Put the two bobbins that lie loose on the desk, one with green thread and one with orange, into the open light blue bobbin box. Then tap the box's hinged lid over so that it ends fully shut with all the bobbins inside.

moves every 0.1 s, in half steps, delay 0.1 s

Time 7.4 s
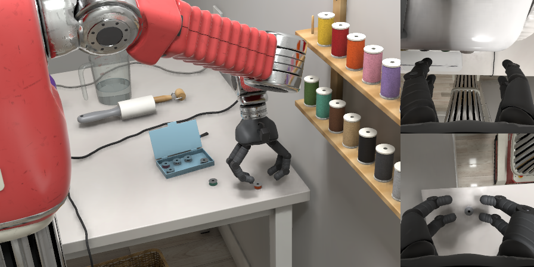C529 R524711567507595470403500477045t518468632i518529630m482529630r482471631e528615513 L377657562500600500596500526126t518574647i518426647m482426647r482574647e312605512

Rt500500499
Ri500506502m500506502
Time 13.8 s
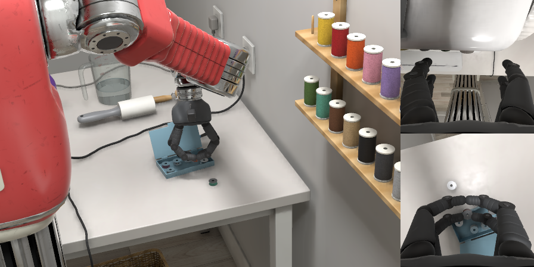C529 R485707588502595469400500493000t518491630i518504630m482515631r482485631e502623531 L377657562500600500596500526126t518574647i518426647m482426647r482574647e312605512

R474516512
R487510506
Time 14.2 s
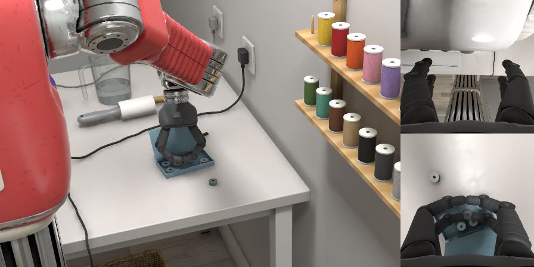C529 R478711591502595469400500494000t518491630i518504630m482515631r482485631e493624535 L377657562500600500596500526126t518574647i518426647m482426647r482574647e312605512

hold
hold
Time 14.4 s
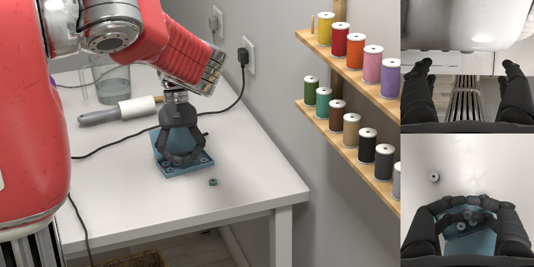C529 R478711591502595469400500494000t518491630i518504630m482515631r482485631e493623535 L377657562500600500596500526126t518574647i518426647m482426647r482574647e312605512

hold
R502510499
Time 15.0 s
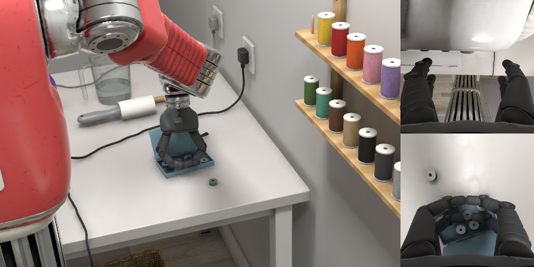C529 R478714592501595469400499494000t518491630i518504630m482515631r482485631e490624536 L377657562500600500596500526126t518574647i518426647m482426647r482574647e312605512

hold
hold
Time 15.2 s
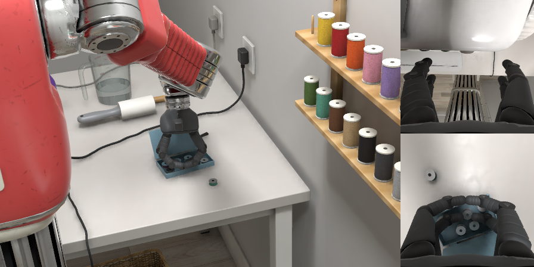C529 R478715591501595469400499494000t518491630i518504630m482515631r482485631e490624536 L377657562500600500596500526126t518574647i518426647m482426647r482574647e312605512

Rt500500499i500500499m500498498r500502498
R499492498499500498500t500492501i500510501m500504499r500496499
R501482498499502498500t500483501i500520501m500510500r500490500
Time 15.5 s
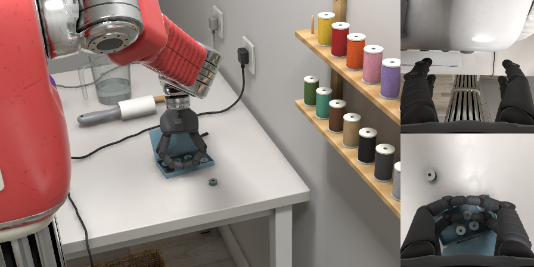C529 R479715591501595469400500494000t518491630i518505630m482515631r482485631e490624536 L377657562500600500596500526126t518574647i518426647m482426647r482574647e312605512

R503472495500506500500t500482502i500522501m500512501r500488501
R516466483500522500500
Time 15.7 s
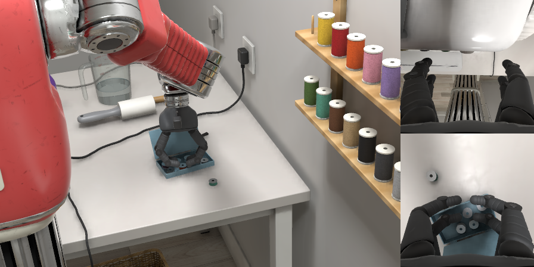C529 R478713591502595469400500495013t518483631i518513631m482518630r482482630e491624536 L377657562500600500596500526126t518574647i518426647m482426647r482574647e312605512

R525466470500540500500i500507500
R530474462500552500500t500499500m500502500r500498500e577496457
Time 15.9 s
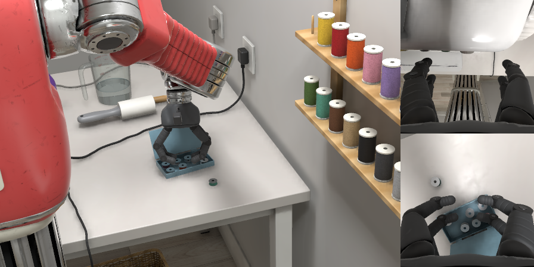C529 R480709589499595469400501505038t518472632i518527631m482526631r482474631e496624533 L377657562500600500596500526126t518574647i518426647m482426647r482574647e312605512

R530486462501556502500t500501499
R531494464499556502500
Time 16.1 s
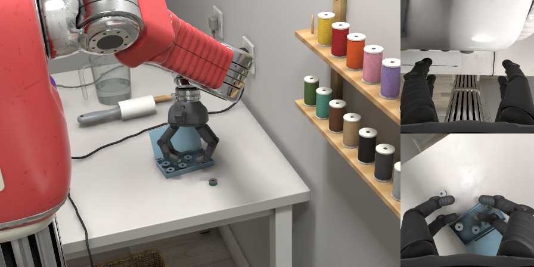C529 R483707585493595470403501525040t518472632i518527631m482527631r482473631e504624529 L377657562500600500596500526126t518574647i518426647m482426647r482574647e312605512

R531498464499556502500t500501499
R532502461500556500500
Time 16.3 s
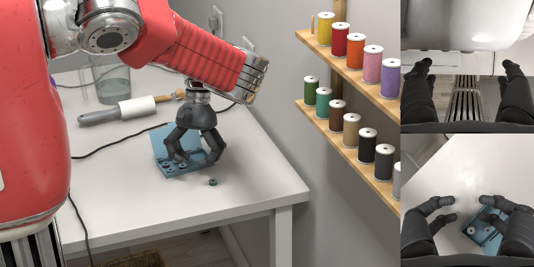C529 R486707582486595472411500545039t518473631i518527631m482527631r482473631e511624524 L377657562500600500596500526126t518574647i518426647m482426647r482574647e312605512

R534508461500554500500
R530518468500538500500
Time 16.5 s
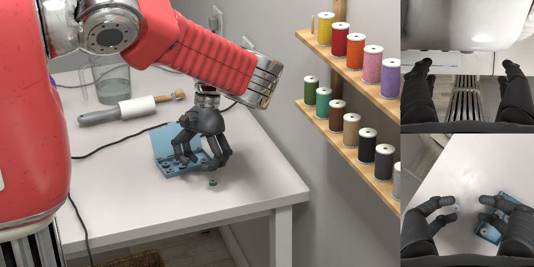C529 R490708578481595476422500562039t518473631i518527631m482527631r482473631e517624518 L377657562500600500596500526126t518574647i518426647m482426647r482574647e312605512

R521526479501522502500
R510518491
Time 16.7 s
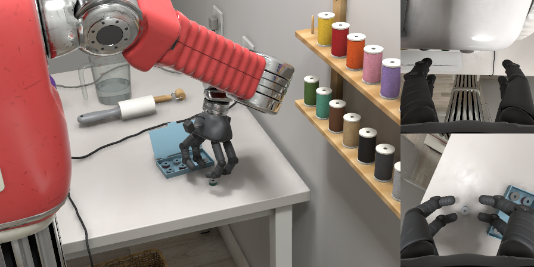C529 R493710575479595479430500571039t518473631i518527631m482527631r482473631e521624513 L377657562500600500596500526126t518574647i518426647m482426647r482574647e312605512

R503506497500502500500
hold
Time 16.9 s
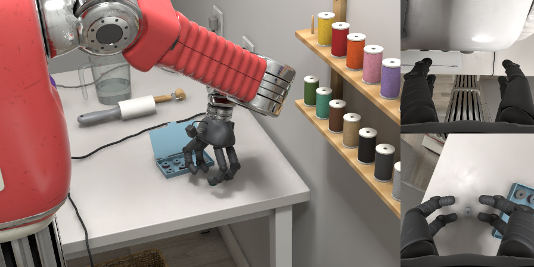C529 R493712574477595479432500573039t518473631i518527631m482527631r482473631e521624512 L377657562500600500596500526126t518574647i518426647m482426647r482574647e312605512

hold
R499510498t500502500i500498500m500498500r500502500
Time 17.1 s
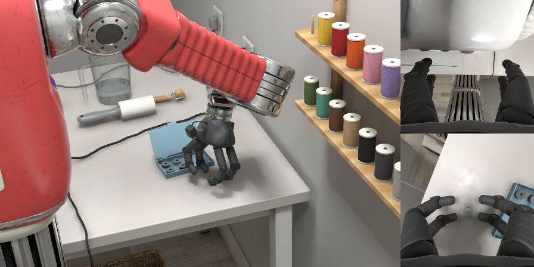C529 R493712574478595479432500573039t518473631i518527631m482527631r482473631e521624512 L377657562500600500596500526126t518574647i518426647m482426647r482574647e312605512

R498520499t500505500i500495500m500495500r500505500
R498518499i500495500m500495500r500505500
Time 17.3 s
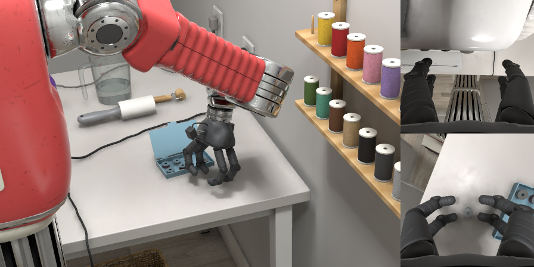C529 R493714574478595479432500573037t518474631i518526631m482526631r482474631e521625512 L377657562500600500596500526126t518574647i518426647m482426647r482574647e312605512

R499508498i500495500m500495500r500505500
R499502498t500502500i500495500m500495500r500505500
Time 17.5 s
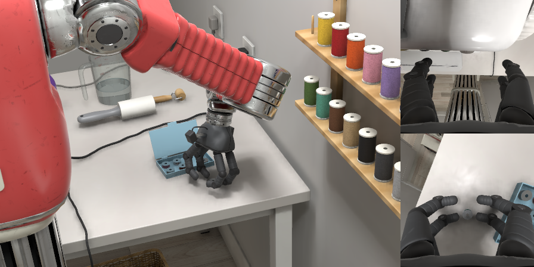C529 R493716574478595479432500573030t518477631i518523631m482523631r482477631e519626513 L377657562500600500596500526126t518574647i518426647m482426647r482574647e312605512

Rt500502500i500495500m500495500r500505500
Rt500503500i500495500m500495500r500505500
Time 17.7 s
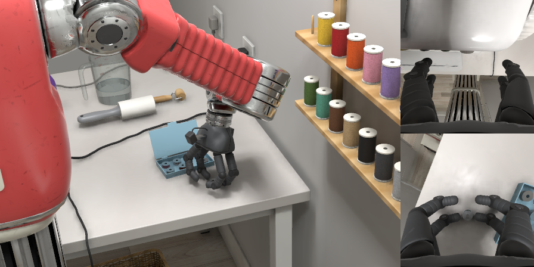C529 R493716574478595479431500573026t518478631i518520631m482520631r482480631e519626513 L377657562500600500596500526126t518574647i518426647m482426647r482574647e312605512

Rt500503500i500495500m500495500r500505500
Rt500504500i500495500m500495500r500505500
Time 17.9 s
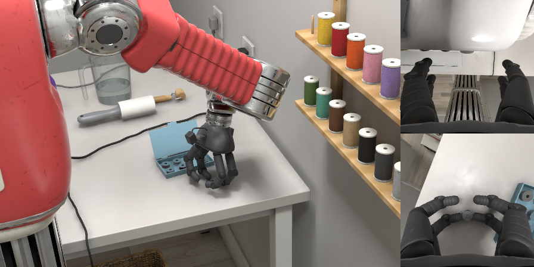C529 R493716574478595479431500573021t518480631i518517631m482517631r482483631e519626513 L377657562500600500596500526126t518574647i518426647m482426647r482574647e312605512

Rt500504500i500495500m500495500r500505500
Rt500504500i500495500m500500499r500500499
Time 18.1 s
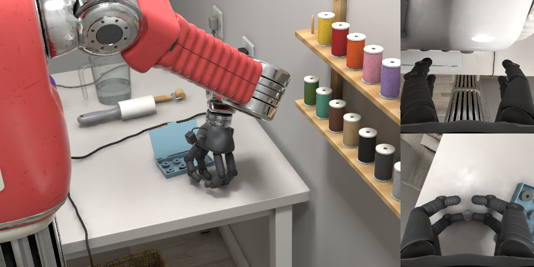C529 R493716574478595479432500573016t518482631i518514631m482515631r482485631e519626513 L377657562500600500596500526126t518574647i518426647m482426647r482574647e312605512

Rt500504500i500495500m500500499r500500499
Rt500504500i500495500
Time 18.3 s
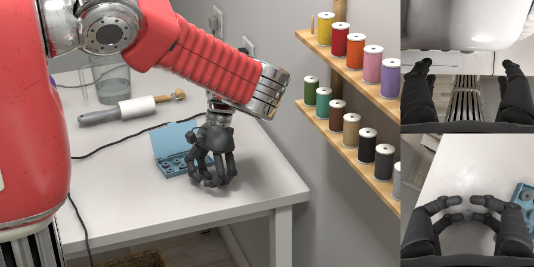C529 R493716574478595479432500573012t518484631i518512631m482515632r482485632e519626513 L377657562500600500596500526126t518574647i518426647m482426647r482574647e312605512

Rt500504500i500495500
Rt500504500i500495500
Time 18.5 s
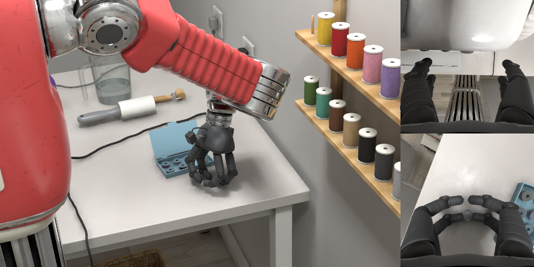C529 R493716574478595479432500573007t518487631i518509631m482515631r482485631e519626513 L377657562500600500596500526126t518574647i518426647m482426647r482574647e312605512

Rt500504500
Rt500504500
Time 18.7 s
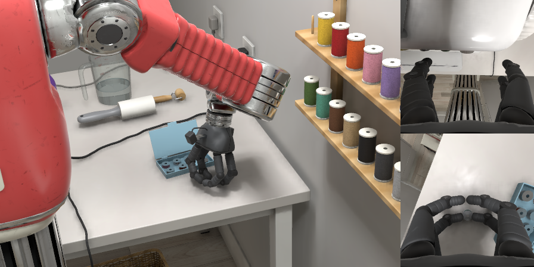C529 R493716574478595479432500573000t518490631i518506631m482515631r482485631e519626513 L377657562500600500596500526126t518574647i518426647m482426647r482574647e312605512

Rt500504500
Rt500504499
Rt500501498i500496498m500497499r500503499
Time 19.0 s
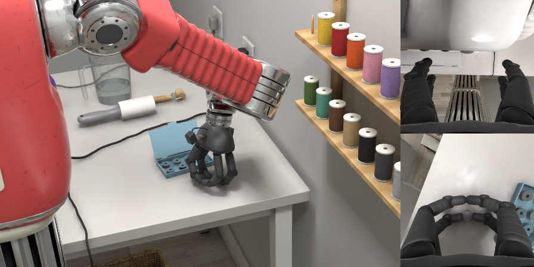C529 R493716574478595479432500573000t518492632i518506632m482515631r482485631e519626513 L377657562500600500596500526126t518574647i518426647m482426647r482574647e312605512

Ri500495497
Rt500501498i500494497m500496498r500504498
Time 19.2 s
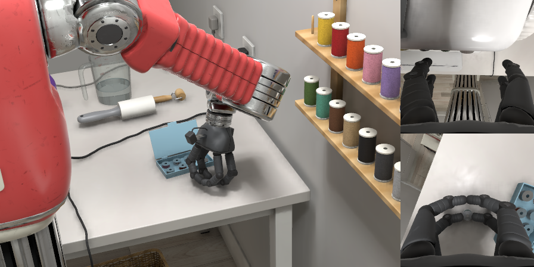C529 R493716574478595479432500573000t518492631i518505631m482515631r482485631e519626513 L377657562500600500596500526126t518574647i518426647m482426647r482574647e312605512

R502496499
R500486500500504500500i500496498
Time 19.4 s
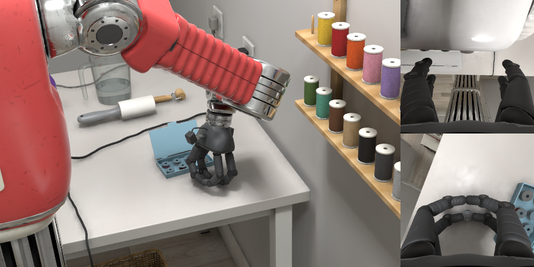C529 R493716574478595479432500573000t518492631i518504631m482515631r482485631e519626513 L377657562500600500596500526126t518574647i518426647m482426647r482574647e312605512

R499476502500508500500r500504499
R494468508500526500500
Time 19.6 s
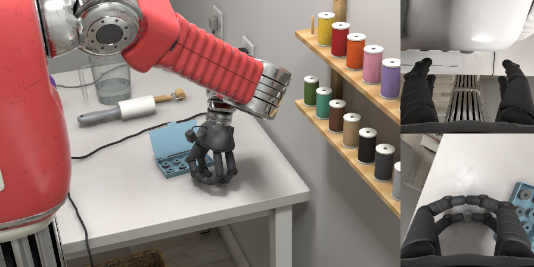C529 R493714574477595479433500574000t518492631i518504631m482515630r482485630e520626512 L377657562500600500596500526126t518574647i518426647m482426647r482574647e312605512

R490468515498544501500
R487474520498554501500
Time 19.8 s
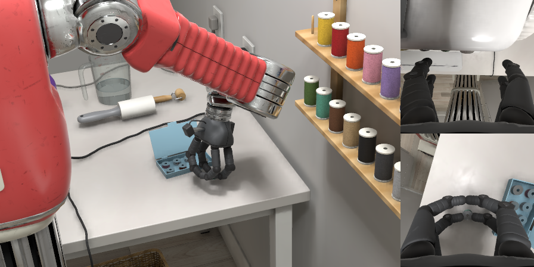C529 R492711576475595482442500581000t518492631i518504631m482515630r482485631e521625512 L377657562500600500596500526126t518574647i518426647m482426647r482574647e312605512

R486480525500556500500t500502499i500497498
R485486527500556500500
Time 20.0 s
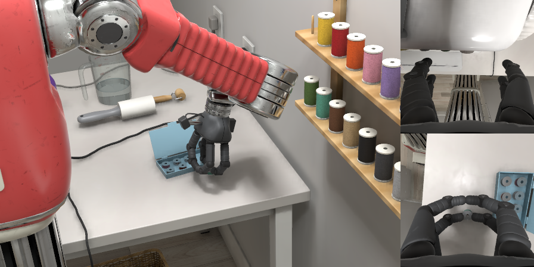C529 R491709578472595487460501592000t518492631i518504631m482515630r482485631e522624511 L377657562500600500596500526126t518574647i518426647m482426647r482574647e312605512

R487490527500554500500
R487492527500556500500t500501499
